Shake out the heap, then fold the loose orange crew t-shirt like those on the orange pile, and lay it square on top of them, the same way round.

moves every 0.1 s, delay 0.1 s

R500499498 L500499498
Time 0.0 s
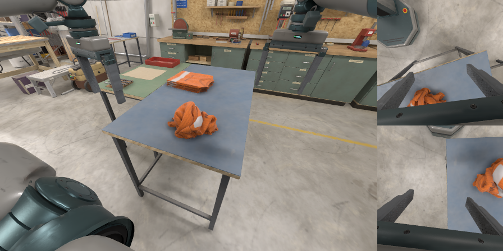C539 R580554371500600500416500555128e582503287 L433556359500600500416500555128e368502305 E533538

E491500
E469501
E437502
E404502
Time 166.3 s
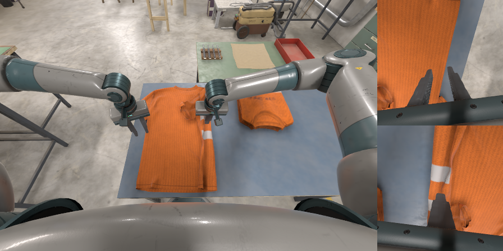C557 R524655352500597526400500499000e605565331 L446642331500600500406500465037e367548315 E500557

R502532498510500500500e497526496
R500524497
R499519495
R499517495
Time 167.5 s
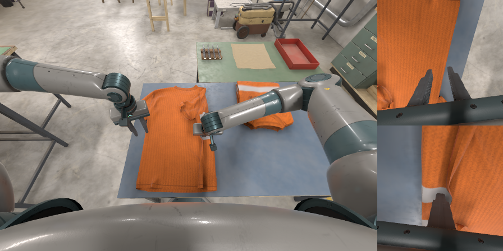C557 R521671343500594534400500499000e600580330 L446642331500600500406500465037e367548315 E500557

R493500480
R493500480
R493500478
R493499476e490508501
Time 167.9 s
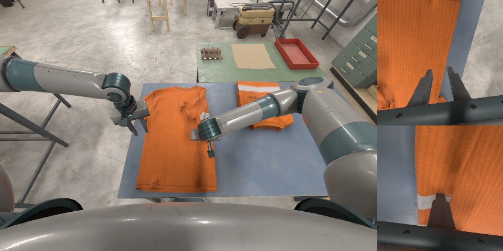C557 R518671336500594534400500499000e597583330 L446642331500600500406500465037e367548315 E500557

R493499475e489508501
R493499475e488508501
R493500474e488510500
R493499474
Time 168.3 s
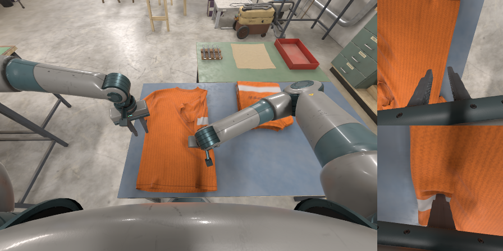C557 R515672327500594534400500499000e593587330 L446642331500600500406500465037e367549315 E500557

R492499474
R493499474
R494500474
R495499475e487511499
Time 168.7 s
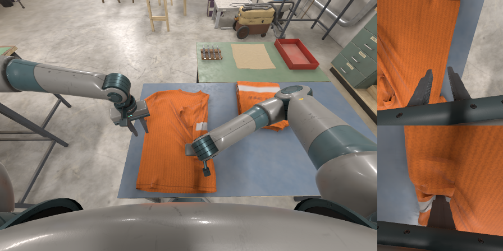C557 R512671318500594534400500499000e588592329 L446642331500600500406500465037e368549315 E500557

R496500474e487511499
R496499474
R497500474
R496499474
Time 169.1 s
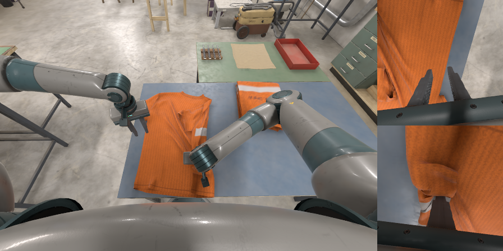C557 R511671309500594534400500499000e583597329 L446642331500600500406500465037e368548315 E500557

R496500473
R496499473e485513497
R497500473
R496499475
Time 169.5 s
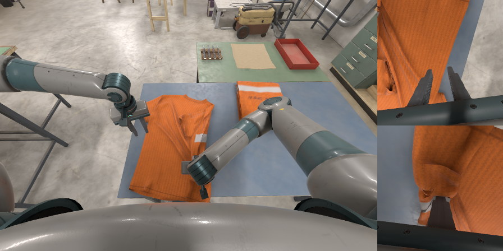C557 R509671300500594534400500499000e577602327 L446642331500600500406500465037e367548315 E500557

R497500475498500500500
R498499476497500500500
R499500476496500500500e493508496
R498500476496500500500
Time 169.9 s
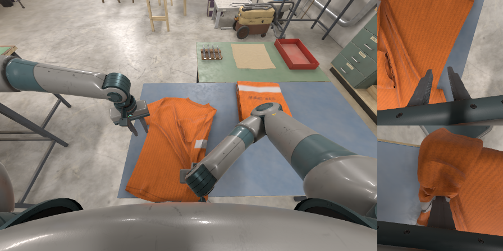C557 R508671292500595531400500499000e573607324 L446642331500600500406500465037e368548315 E500557

R498500477495500500500
R498499477495500500500
R499499477495500500500
R499499477496500500500
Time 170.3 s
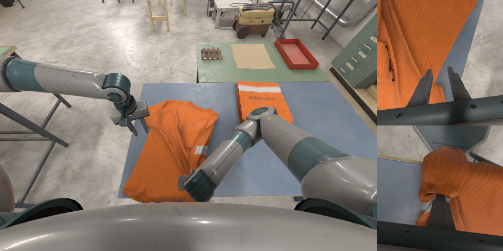C557 R507671284500597526400500499000e570611322 L446642331500600500406500465037e368549315 E500557

R498500477496500500500e492509495
R498500481496500500500
R499500488
R501499494
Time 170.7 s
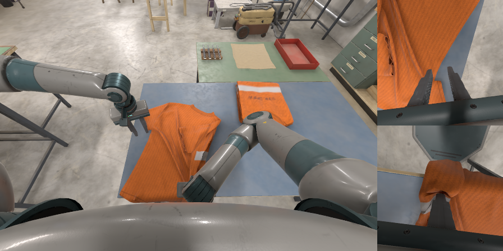C557 R506671277500598522400500499000e567614320 L446642331500600500406500465037e368548315 E500557

hold
hold
hold
hold
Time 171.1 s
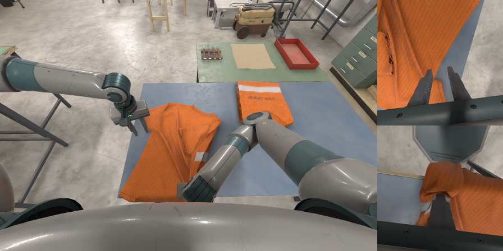C557 R506671277500598521400500499000e567614320 L446642331500600500406500465037e368548315 E500557

hold
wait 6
L504499507500507500500e506495505
L508499515500514500500
L510499522500518500500
